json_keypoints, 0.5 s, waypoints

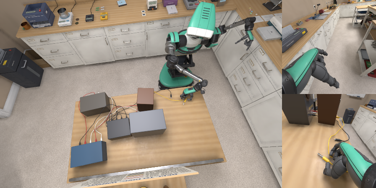R 702 -190 15, 45 -14 -88, -33 -94 -2, 14, tips 17 27 106, 17 67 108, 6 44 74, -10 40 66, -22 39 60. L 259 448 139, 27 -41 -87, -83 -55 1, 72, tips 15 12 123, 15 -106 123, 6 -43 75, -10 -40 67, -21 -39 60. Base. Camera 1108 -587 1110, -43 0 -90, 10 99 -5
{"right": {"points": [648.6, -173.2, 120.7, 707.8, -173.7, 15.0, 696.5, -205.7, 14.3], "thumb": [17.2, 26.5, 106.3], "index": [17.1, 67.3, 108.1], "middle": [6.5, 43.6, 74.2], "ring": [-9.7, 40.1, 66.1], "little": [-21.5, 38.9, 59.8]}, "left": {"points": [226.6, 497.2, 243.6, 220.5, 422.5, 139.2, 297.0, 473.5, 138.7], "thumb": [15.4, 12.3, 123.0], "index": [15.3, -105.8, 123.2], "middle": [5.8, -43.4, 74.7], "ring": [-10.0, -39.8, 66.8], "little": [-21.2, -38.9, 59.9]}, "base": [0.0, 0.0, 0.000]}

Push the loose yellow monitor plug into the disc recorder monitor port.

{"right": {"points": [655.0, -180.3, 100.4, 714.2, -179.3, -5.3, 703.8, -211.7, -6.0], "thumb": [17.3, 26.0, 106.9], "index": [17.0, 67.5, 108.3], "middle": [5.9, 43.6, 74.2], "ring": [-9.7, 40.9, 66.2], "little": [-20.6, 38.4, 59.4]}, "left": {"points": [226.6, 497.1, 243.6, 220.3, 422.4, 139.2, 297.0, 473.5, 138.7], "thumb": [15.3, 12.2, 123.0], "index": [15.3, -105.6, 123.2], "middle": [5.7, -43.4, 74.5], "ring": [-10.1, -39.9, 66.6], "little": [-21.0, -38.9, 59.8]}, "base": [0.1, 0.0, 0.000]}
